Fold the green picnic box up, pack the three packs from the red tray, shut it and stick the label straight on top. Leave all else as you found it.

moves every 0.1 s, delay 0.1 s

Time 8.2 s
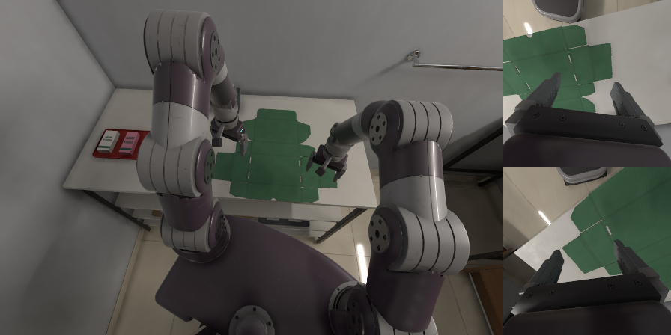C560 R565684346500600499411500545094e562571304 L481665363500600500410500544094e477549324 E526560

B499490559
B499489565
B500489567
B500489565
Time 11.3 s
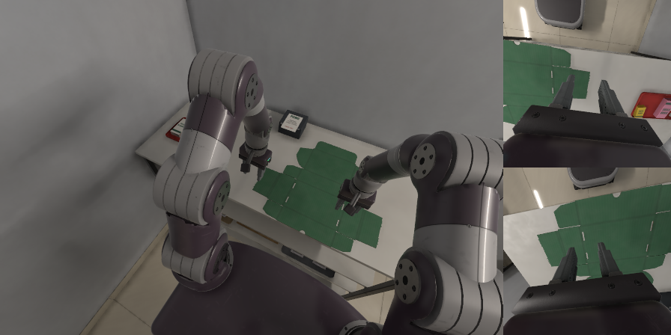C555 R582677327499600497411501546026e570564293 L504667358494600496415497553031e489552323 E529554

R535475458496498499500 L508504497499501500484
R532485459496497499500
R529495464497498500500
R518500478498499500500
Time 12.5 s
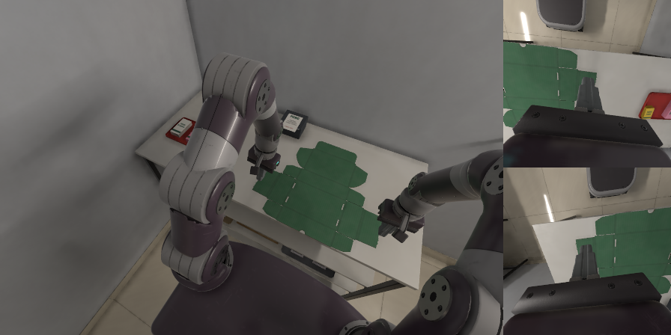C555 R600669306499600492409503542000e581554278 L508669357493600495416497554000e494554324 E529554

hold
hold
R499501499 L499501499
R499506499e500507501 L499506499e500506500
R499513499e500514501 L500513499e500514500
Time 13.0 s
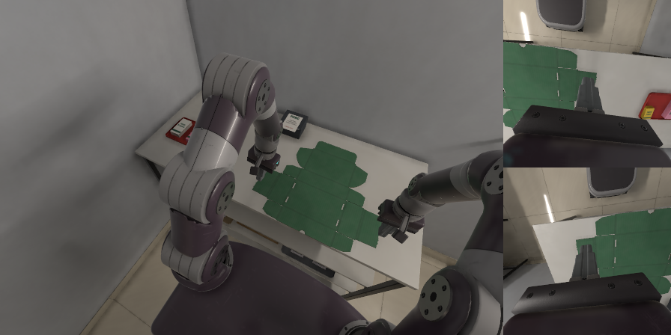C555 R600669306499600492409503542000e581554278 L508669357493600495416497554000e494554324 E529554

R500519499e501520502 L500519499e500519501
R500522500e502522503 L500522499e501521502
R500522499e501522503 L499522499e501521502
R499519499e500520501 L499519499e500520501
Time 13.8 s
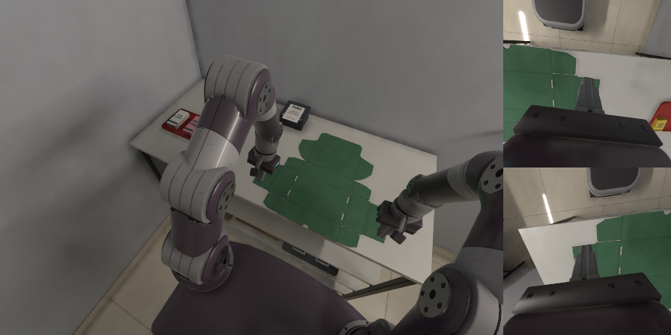C555 R599671306499600492409503542000e581554279 L508671357493600495416497554000e494554324 E529554

R500518499e500520501 L500518499e500519500
R499519499e500520501 L500519499e500519500
R500518500e500519500 L500518499e500518500
R500517499e500519500 L499517499e500518500
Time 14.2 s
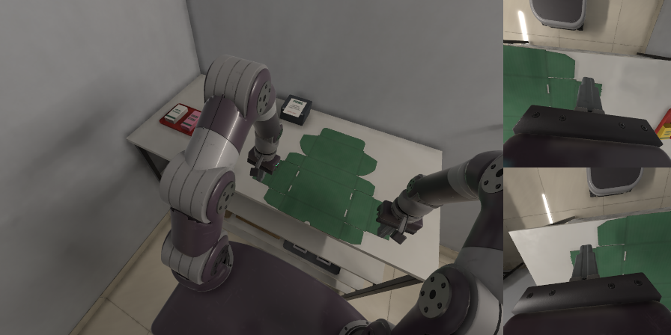C555 R599671306499600492409503542000e581554279 L508671357493600495416497554000e494554324 E529554

R499513499e499517498 L499513499e499516498
R499507499e498511497 L500507499e498511497
hold
hold
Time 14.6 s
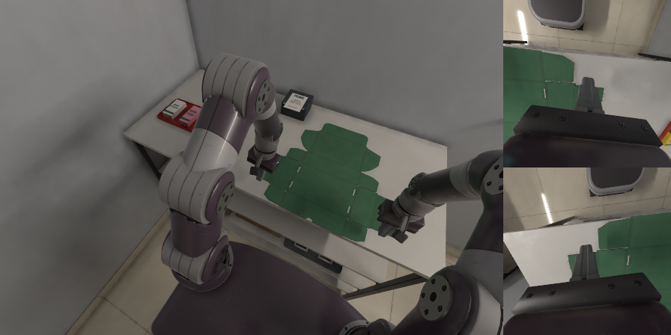C555 R599669306499600492409503542000e581554278 L508669356493600495416497554000e494554323 E529554

hold
L499500500
hold
R499513501 L502512499
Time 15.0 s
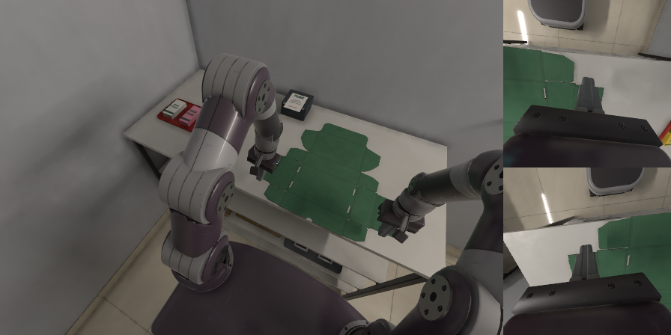C555 R600669306499600492409503542000e581554278 L508669357493600495416497554000e494554323 E529554

R498533503 L507532497
R498536503 L507536498
R499523501 L504523499
R499511499 L500512498501500499500
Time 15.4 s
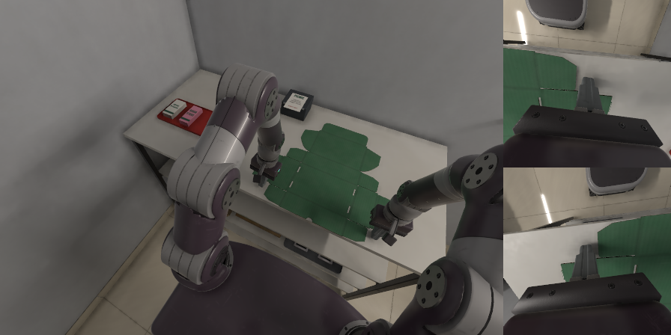C555 R599681307499600491409503542000e583561284 L510681356492600494416497554000e498561328 E529554

R498508498 L499508498
R499510498 L500506499
L500505500
hold
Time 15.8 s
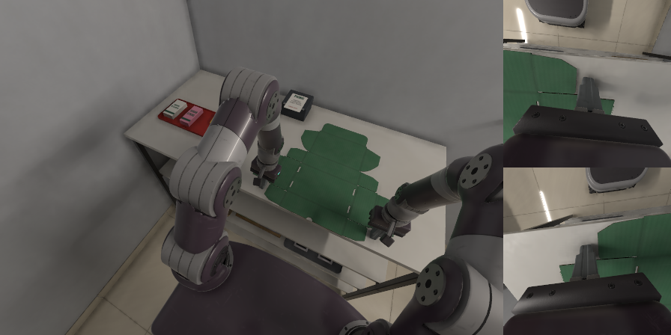C554 R600682309500600493409503542000e585563287 L511683357494600496416497554000e500563332 E529554

hold
R498505498 L499502499
R497501498 L500500498
R493500500498499500500 L503499496
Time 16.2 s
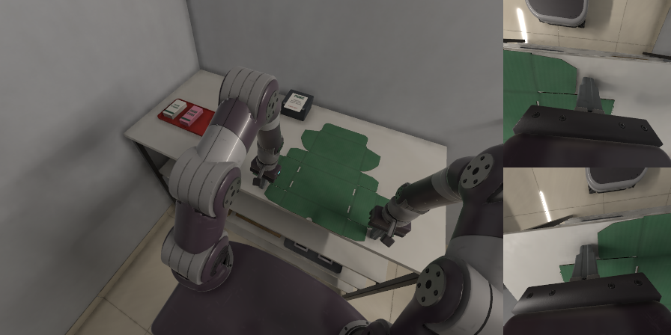C555 R599682308499600493409503542000e584562286 L510683356494600495416497554000e499563331 E529554

R490500502 L506499494
R490500502 L506499494
R492500502 L505500496
R495500502500500501500 L503500498
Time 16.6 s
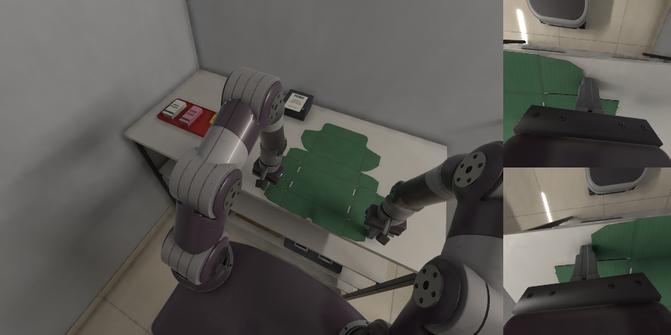C555 R596681309500600491409504542000e582562286 L512682354493600495416497554000e500563329 E529554

hold
hold
R496496501 L503495499
R496491501 L503490499
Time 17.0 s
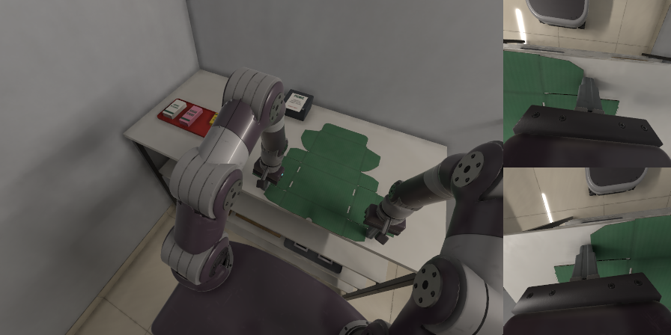C555 R596681309500600491409504542000e582562286 L512682354492600495416496554000e500563329 E529554

R496487501 L504487497
R495486501 L505486496
R494486502 L505487496
R495489501 L504490497
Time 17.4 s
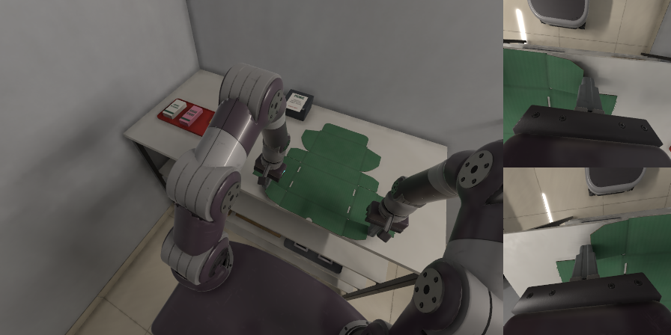C555 R595676309500600491409504542000e580559284 L513677354492600496416496554000e500559326 E529554

R501496498 L498497500
R507505495 L492505504
R508515495501500501500 L492515504499500498500
R504521497501500502500 L496521502499500498500
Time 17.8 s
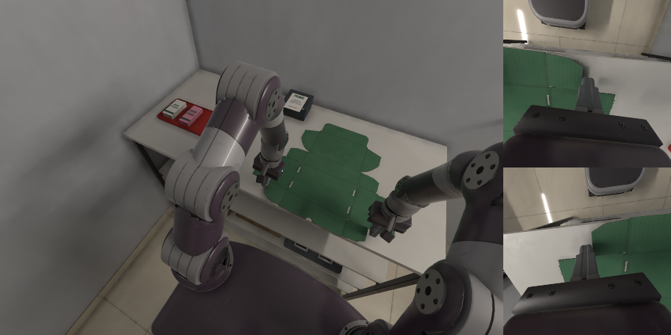C555 R597676308499600491409503542000e581558283 L512677355493600495416497554000e499559326 E529554

R498515500501500502500 L501515498499500498500
R493503503502500504500 L506503496498500496500
R492491503507500512500 L506491494494500488500
R493483502511500520500 L506482495489500479500
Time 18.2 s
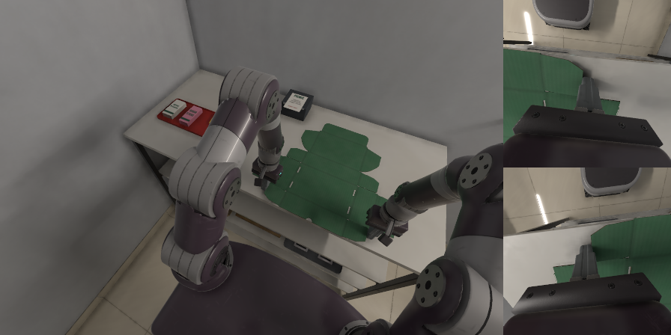C555 R596681308493600494409496542000e583562285 L513682354499600491416504554000e499563330 E529554

R490480504512500520500 L510479494489500479500
R486480507509500515500 L515480492492500484500
R481482510504500507500 L519482489
R477484513500500500500 L523484488501500500500
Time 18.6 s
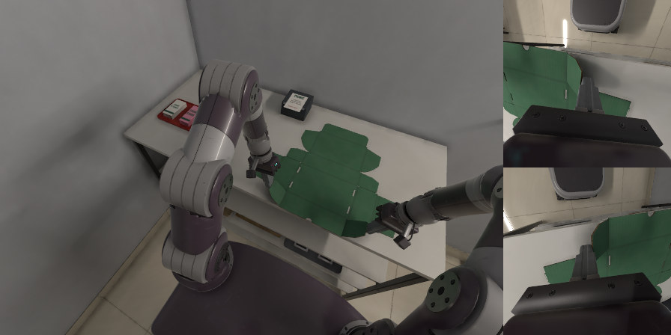C555 R591673311468594509414468540000e589559279 L518673352524594478420533551000e490560331 E529554

R474487514498500495500 L525488485503500505500
R472492514497500493500 L527493483503500507500
R472501514497500495500 L526502484503500505500
R473509515 L526509486502500502500
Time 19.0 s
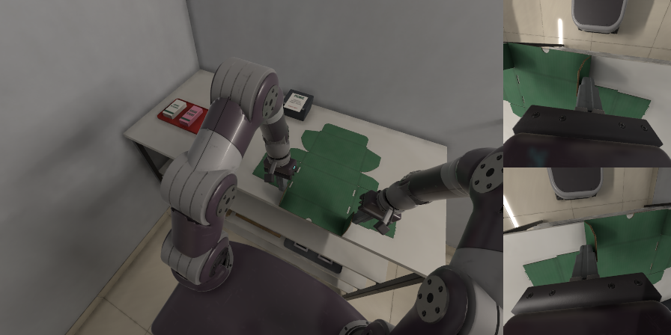C555 R580669317475597505412476541000e579555280 L529670345517597482418524552000e497555323 E529554

R477517512 L523516488
R482521509500500500500 L518520490
R487520506 L512520493499500499500
R493516503501500502500 L506515496499500498500
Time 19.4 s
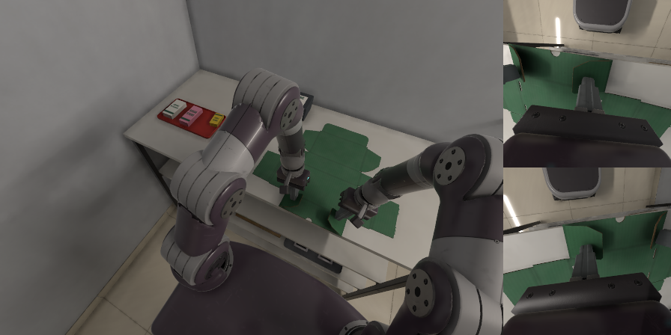C555 R571676323477597504412477541000e573559287 L538677340516597483418523553000e505560322 E529554

R497508500 L502507498
R501499498501500500500 L498499499500500500500
R507482495498500496500 L492482503502500504500
R515466491495500492500 L484466507505500508500
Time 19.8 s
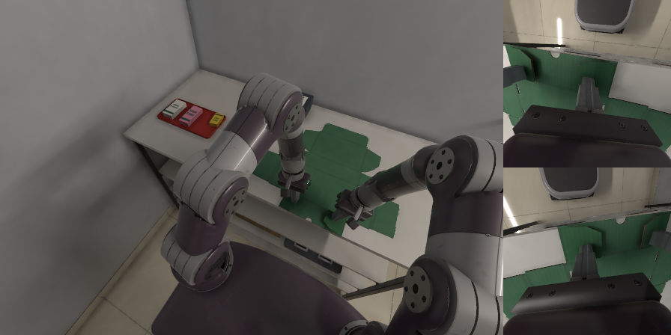C555 R570678322476597504412476541000e573562289 L538679340516597482418523552000e507562323 E529554

R524461486494500488500 L474462512507501512500
R534466483494500486500 L466466519508500513500
R546478492499502489500 L468479533508498508500
R554490504504503492500 L475491547509497501500
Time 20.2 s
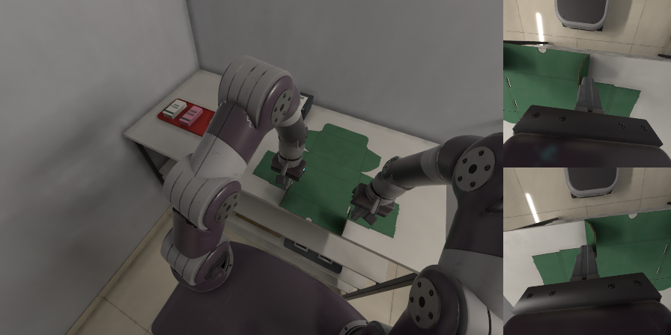C555 R583663318492600497410494542000e572552281 L527664348502600493416506554000e501552318 E529554

R552501520507504492500 L489501555511496498500
R547506532509504492500 L502505557512495497500
R542509540510504492500 L511508557512495496500
R538510543510505492500 L516510555511496496500
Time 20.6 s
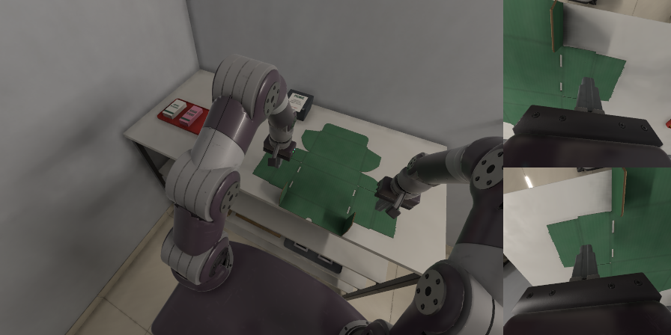C555 R603665327502600508412498547000e579555281 L525665371505600507413501549000e498555324 E529554

R536511544509505492500 L518511554511496496500
R535513543509504493500 L518512553512496496500
R530522537508503494500 L515521545510497497500
R523530528507503495500 L511530535508497497500
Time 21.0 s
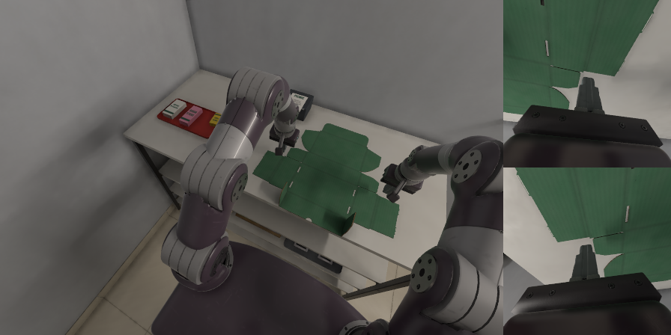C555 R619671346513597520415501552000e585565289 L532671393510597522410499544000e501565334 E529554

R512524515 L506525519
R504513504502500498500 L502513506
R500506499 L499506499
R498505499 L500505498
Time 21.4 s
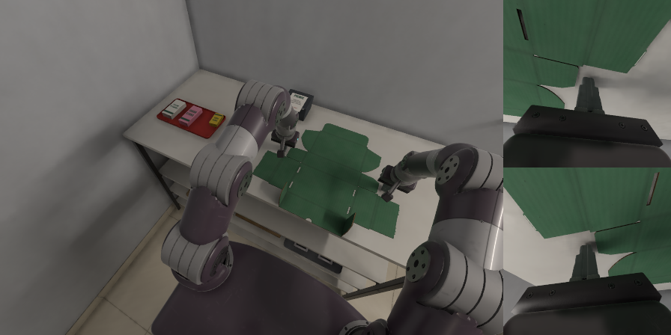C555 R623680351517596524416501554000e589576294 L534681400511596527409499542000e504576340 E529554

R496503502 L503503497
R494501504 L507501497
R492501504 L507500496
R492501503 L506499496
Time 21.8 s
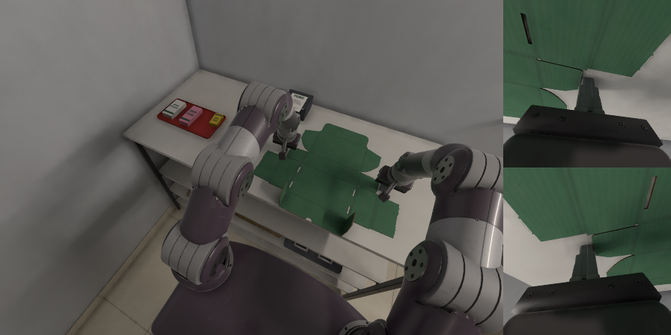C555 R621681353517596524416502554000e588577296 L536682399511595528409499542000e505577340 E529554

R494501502
hold
hold
hold
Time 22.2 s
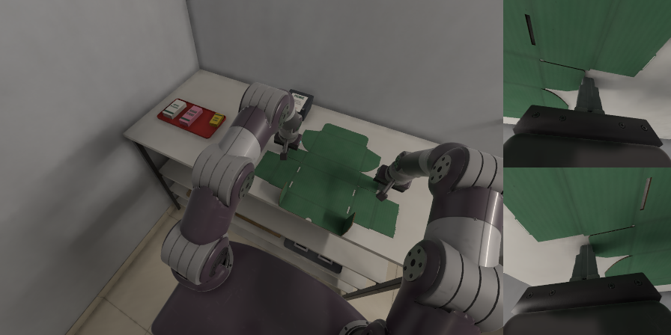C555 R621681353518595524416503554000e587577296 L537682399511595528409498542000e506577340 E529554

R497496501 L503495497
R497491501 L503490497
R496487501 L504486496
R494486501 L505485496
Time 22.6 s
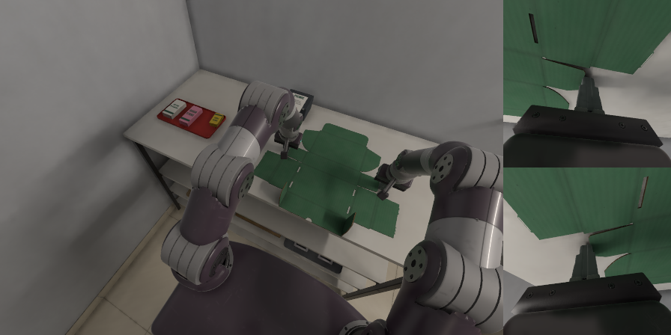C555 R621679353518596524416503554000e587576295 L537679399510595528409498542000e506576339 E529554

R494486502 L505487496
R495488502 L504489497
R501496499 L498496500
R507504495 L492504503
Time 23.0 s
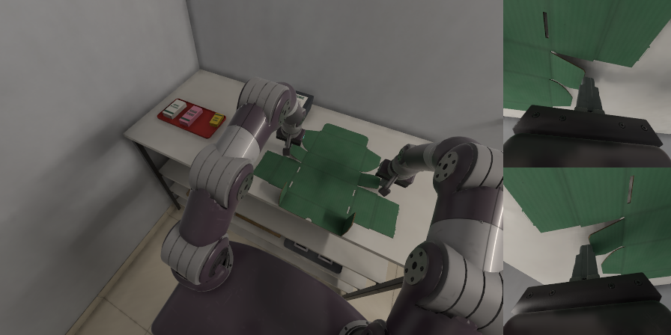C555 R620674354518596524416502554000e586572294 L538674398511595528409498542000e506572337 E529554

R508514495501500501500 L492515504
R504521497501500502500 L495521502499500498500
R498515500502500502500 L501514498499500497500
R494503502502500504500 L506503496498500496500
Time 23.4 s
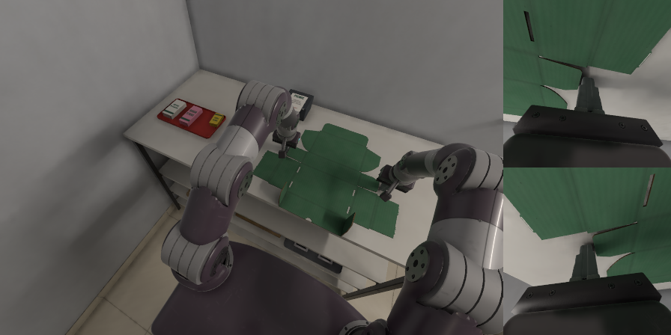C555 R622681352515596525416500554000e588576295 L536681399513596526409500542000e504576340 E529554

R493493501505500511500 L506491494494500489500
R494485501510500519500 L505484495489500481500
R491480504511500520500 L509480495488501480500
R487479507509499517500 L514480493490501483500
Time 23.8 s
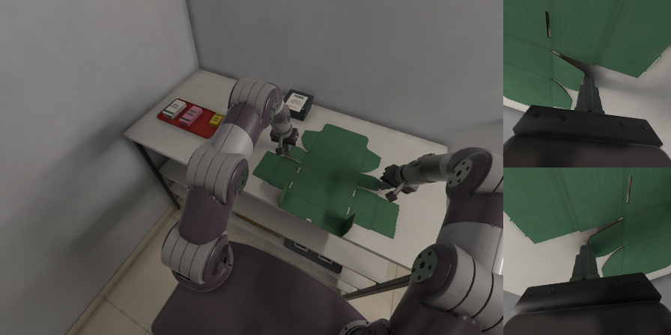C555 R620677353497594534418478553000e592575292 L538677398531594516411522540000e500575341 E529554

R481482510 L518482490
R477484513500500501500 L522484487500500499500
R474486514498501496500 L525486485503500504500
R472490514497501493500 L527490484505500506500
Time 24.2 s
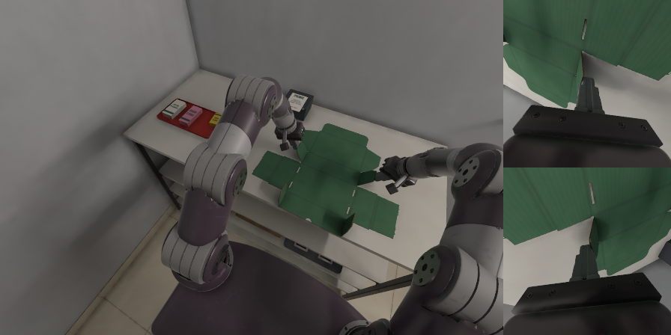C555 R611669358488592538420468551000e591572290 L546670394539591511414532540000e499572340 E529554

R471498514498500494500 L527499483504500506500
R472507514499500496500 L526507485
R476516512 L523515487501500501500
R481521511 L519520489
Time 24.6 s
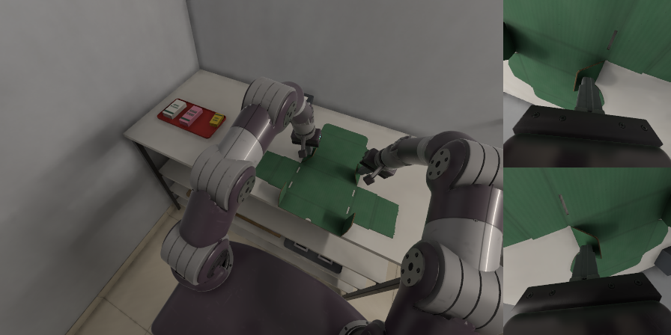C555 R599670365495593536418476552000e582571295 L558671387533593515412525541000e508571335 E529554

R487520507500500501500 L513520492499500499500
R492516503501500502500 L508516495
R496509500 L503509498
R499502499 L500501499
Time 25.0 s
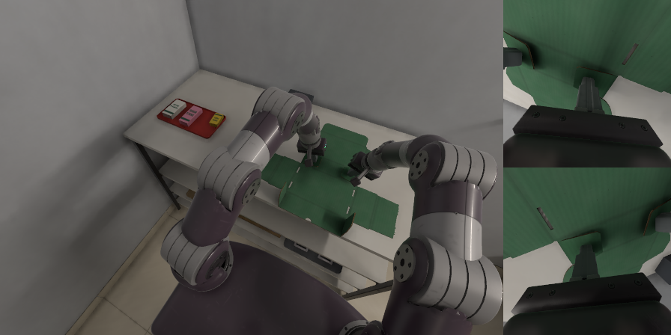C555 R594679367494593536419474553000e580577299 L563679384533593514412525541000e513577335 E529554

R505485495499500497500 L493485502502500502500
R513468492496500492500 L485468506504499507500
R522461486494500489500 L476461511507499511500
R529463481493499487500 L468463514508500513500
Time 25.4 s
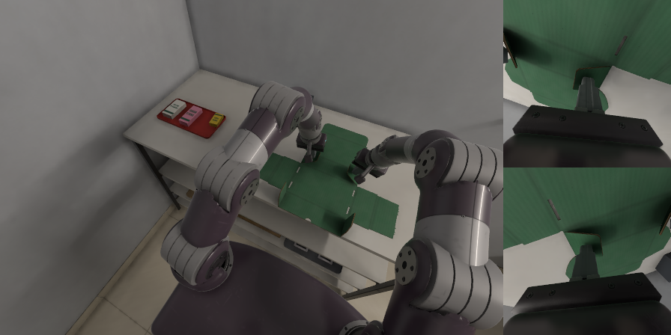C555 R598670365501594533417482553000e579573297 L559671386527594518411518541000e512572333 E529554

R513471477493485488500 L467472494504500509500
R487480474492467492500 L469480466499501504500
R472488478491456494500 L469488448497502502500
R468495486491452494540 L469496443495502501500
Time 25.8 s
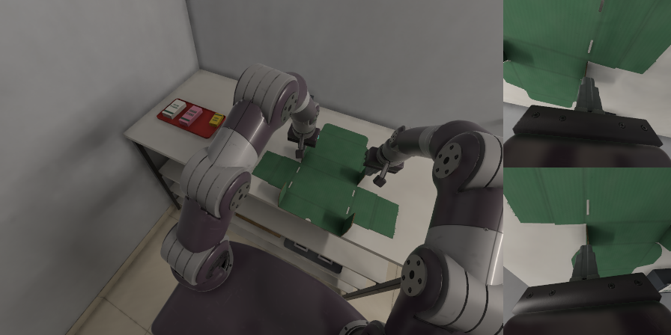C555 R599660356506597525403500524000e577562290 L546660380518596522410507543000e505560326 E529554

R464500492491452495540 L470501443494502501500
R461502495491453495540 L471502444494502501500
R460502495491454495538 L470502444495502501500
R460502494491454496500 L470502443495502501500
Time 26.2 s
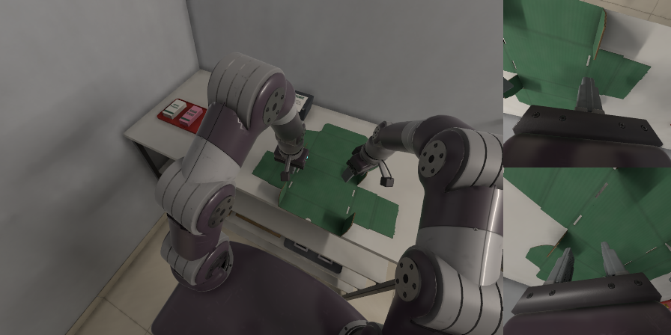C555 R584660353500599513411506454066e571561291 L534660356518597515411510545000e498549314 E529554

R464510494492459496500 L470503441494502501500
R471521496494467497500 L471506443493503501500
R483536497496480499500 L479521459493503501500
R493548499 L490537478494502501500
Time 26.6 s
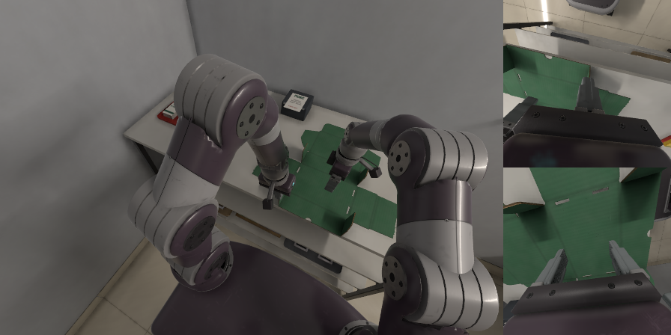C555 R570667351501600502450502414078e564564296 L522663333518598507413512547000e491544303 E529554

R500541500 L497533491
R501523499501501500500 L499516497
R500509499 L498504497
R499506498
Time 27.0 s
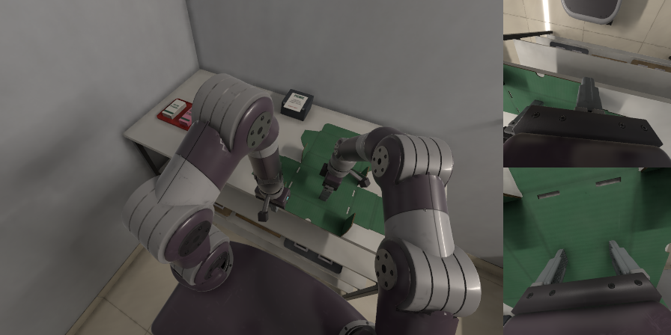C555 R569681351501600501452501412078e563574302 L520674329517599503413513548000e493552306 E529554

R500508498 L500499499
hold
hold
hold
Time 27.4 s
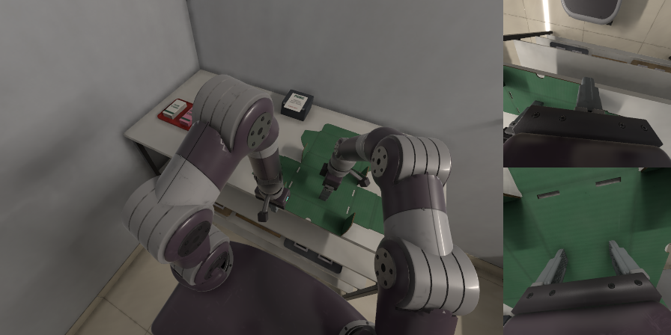C555 R570681352500600501452501412078e564575303 L520674330517599503413513548000e494553307 E529554

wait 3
L500499500
hold
hold
R500509498 L503501508500501500500
R500511498 L506502515
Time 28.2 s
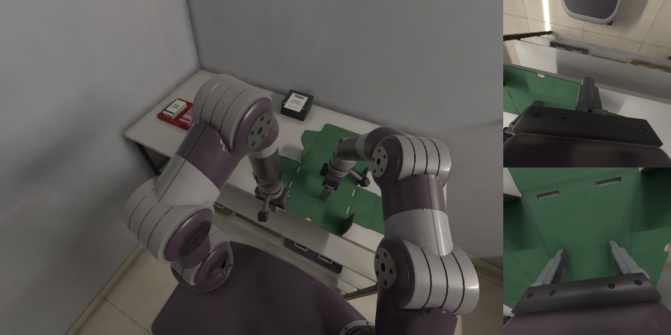C555 R570681352500600500452500412078e564575303 L520674330517599503413513548000e494553307 E529554

L506495515
L506485511
R500511498 L508479513500500500500
L511478519
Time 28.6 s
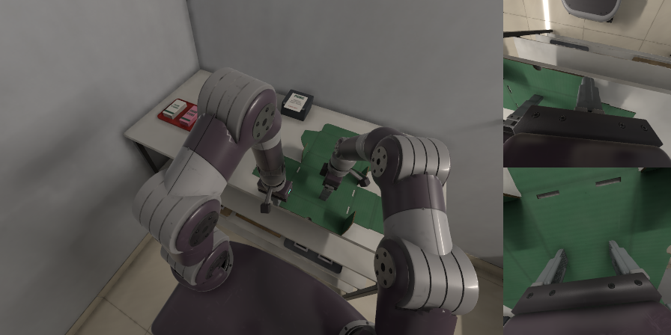C555 R570681352500600500452500412078e564575303 L522672335517599502414514548000e495552310 E529554

L514481525
L516485530
L518492533
L520499536
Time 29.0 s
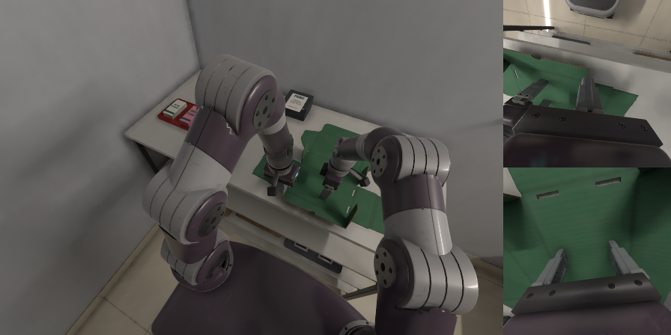C554 R570681352500600500452500412078e564575304 L527664344516599501414514548000e495548312 E529554

L520508535
L517511529
L506498510
L498483495501500499500
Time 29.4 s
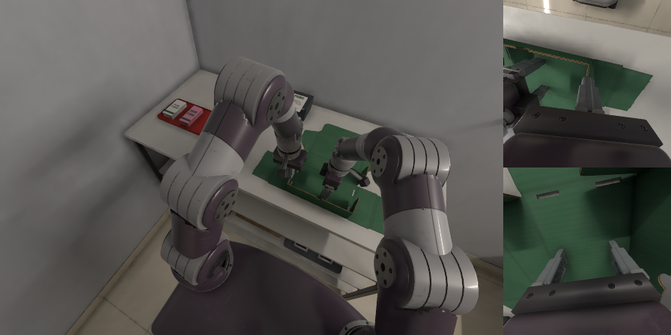C555 R570681352500600500452500412078e564575303 L535665358516599501414514548000e500554320 E529554

L507480511505499497500
L521486536508499496500
L529494552509499495500
L531500556510498494500
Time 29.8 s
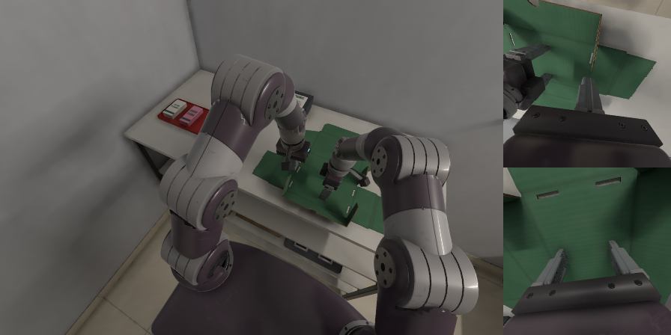C554 R570681352500600500452500412078e564575304 L539658365520598508414514548000e500553320 E529554

L532502557510498494500
L532502557510499494500
L532503557511498494500
L530507553511498494500
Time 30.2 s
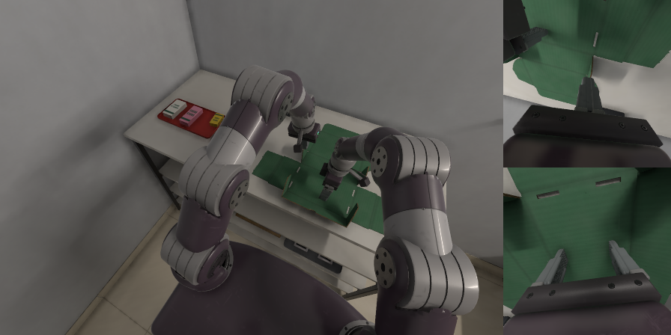C555 R570681352500600500452500412078e564575303 L552659389527594521414514549000e506563330 E529554

L521525536508499496500
L509542516
L499533498
L493511487
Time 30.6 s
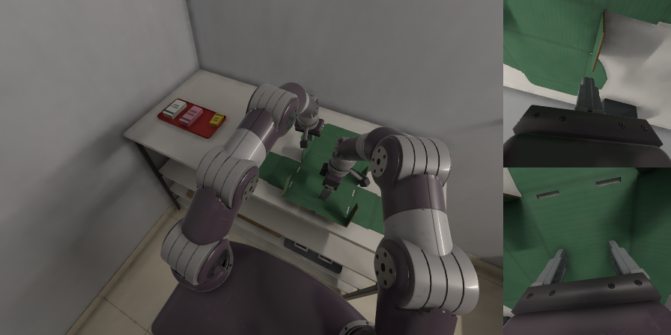C555 R569681351500600500452500412078e563575303 L561670404531590530414514548000e511578339 E529554

L493494485500500500500
L494485487497500501500
L492483484495501503500
L489481480494501504500
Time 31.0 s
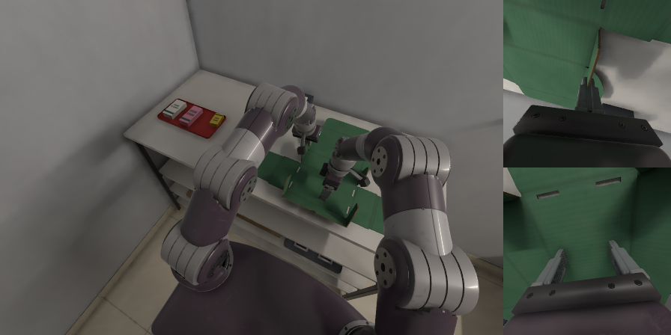C555 R569681351500600500452500412078e564575303 L558670400531590530413514548000e510574336 E529554

L487483475492501504500
L484488471492502504500
L481499466491502505500
L480505464491501505500
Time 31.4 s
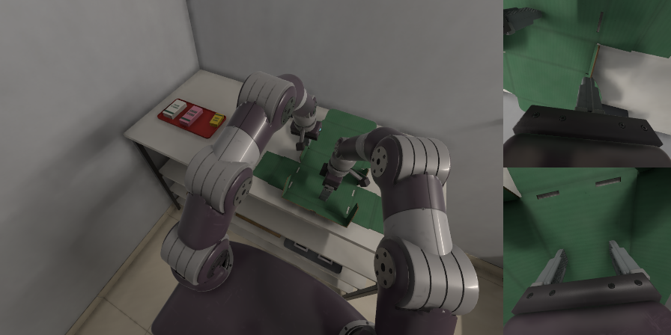C555 R569681352500600500452500412078e564575303 L553661391528594522414514549000e506565331 E529554

L481513464491501505500
L484518469492501505500
L489516479494501504500
L494512489496501502500
